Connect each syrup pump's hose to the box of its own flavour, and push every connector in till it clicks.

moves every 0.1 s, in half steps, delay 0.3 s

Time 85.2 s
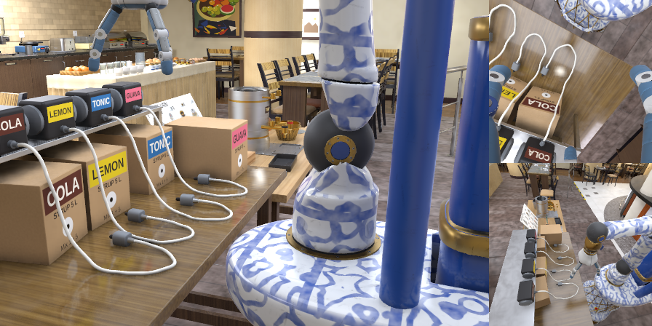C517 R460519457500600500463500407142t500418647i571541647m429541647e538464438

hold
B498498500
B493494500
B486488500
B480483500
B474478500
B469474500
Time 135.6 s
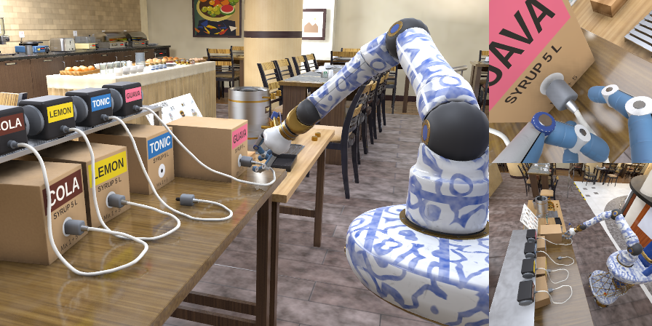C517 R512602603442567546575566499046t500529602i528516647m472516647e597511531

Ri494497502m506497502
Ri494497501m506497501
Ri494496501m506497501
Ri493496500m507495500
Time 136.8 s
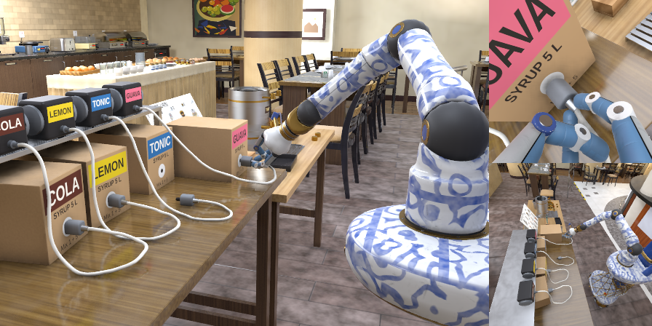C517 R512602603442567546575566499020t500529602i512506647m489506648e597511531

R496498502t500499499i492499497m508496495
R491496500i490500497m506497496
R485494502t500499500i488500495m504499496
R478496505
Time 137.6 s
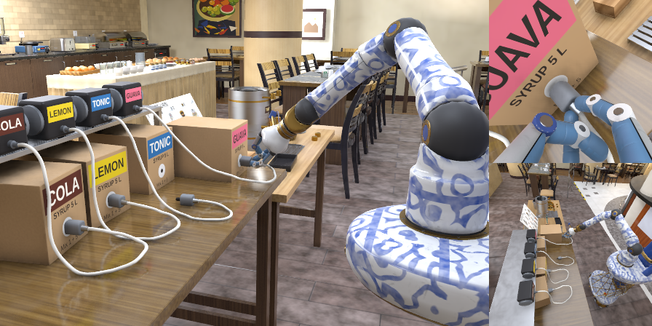C517 R510601604442567546575566499024t500528602i508512647m485511648e593510531

Ri498486496m505486497
R481502506i495484495
R489502504t500500501i494484495
R496504500
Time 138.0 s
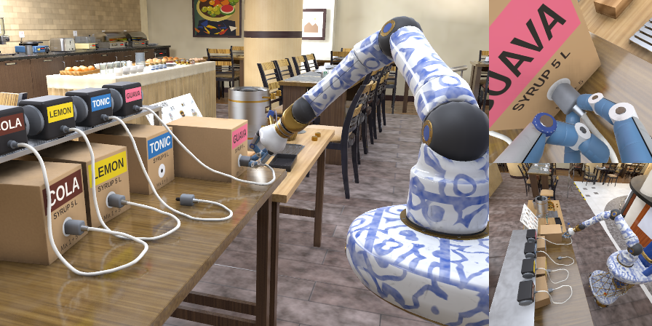C517 R508601604442567546576565499024t500528599i513508647m485510649e591510531

R503504496
R507502496t500500502i498503499
R507500496i495508499m504492497
Ri496511499m504492497
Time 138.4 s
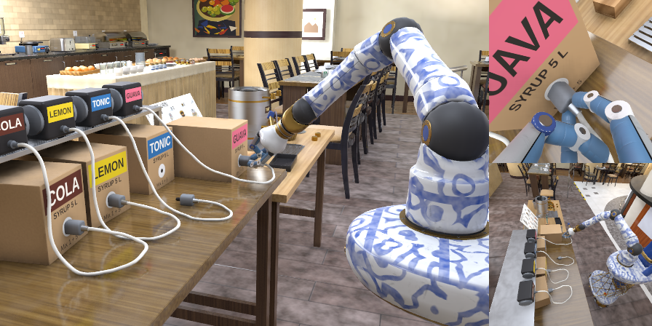C517 R510602604442567546575566499021t500528600i512501647m485504648e593510531

Ri497511500m503492497
Rt500500498i497509500m504492497
Rt500500497i497505500m504491497
Ri506503499m494504500
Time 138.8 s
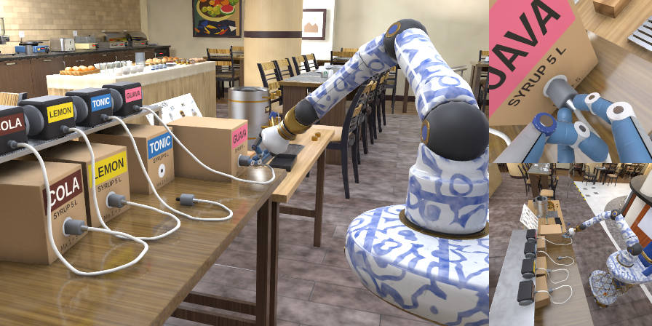C517 R511602603442567546575566500021t500528602i510511646m486498647e595511531

Ri508500499m495506500
R498500501i508500499m497508500
Rt500500501i509501500m496508500
Rt500500502i510502501m496508500
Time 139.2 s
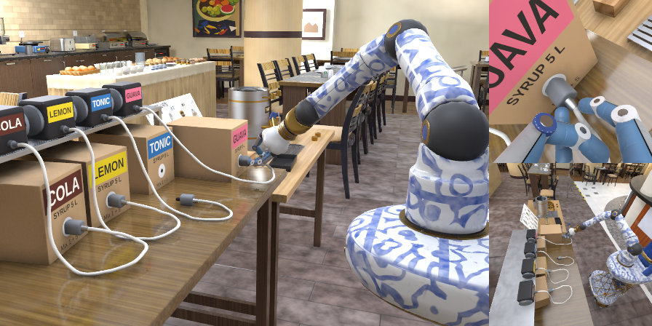C517 R510602603441567546575566500027t500528599i514514646m483500646e595511531

Ri511502501m496507499
Rt500500502i509502501m495507500
Rm493507500
Ri503501500m492507501
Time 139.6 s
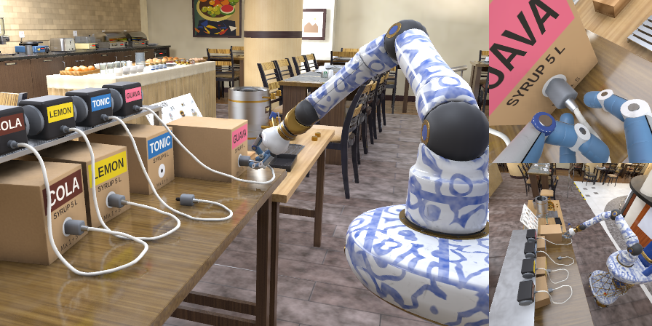C517 R510602603441567546575566499037t500528601i525516646m480509646e595511532

Rt500500501m493505501
Ri501500500
hold
hold
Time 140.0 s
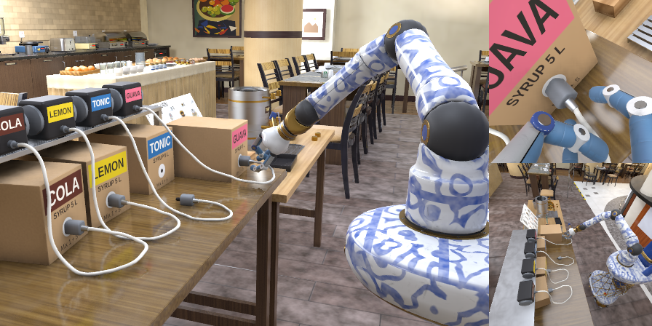C517 R510602603441567546575566499046t500528602i529517647m472515647e595511532

R501478490
R502454478
R496442456498498501500
R490444437494498501500
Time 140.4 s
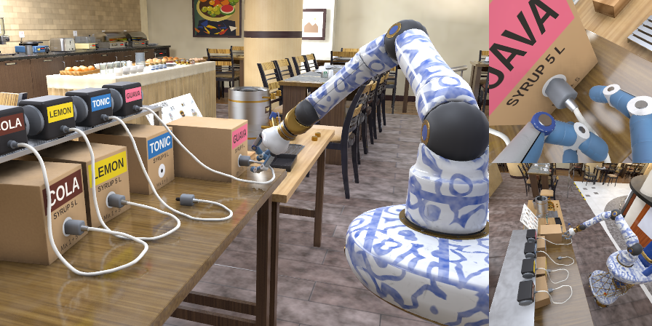C517 R510601603441567546575566499047t500528602i529517647m471517647e596510531

R484458422489498501500
R476472411486496503500
R466482409484496504500
R456490412484496504500
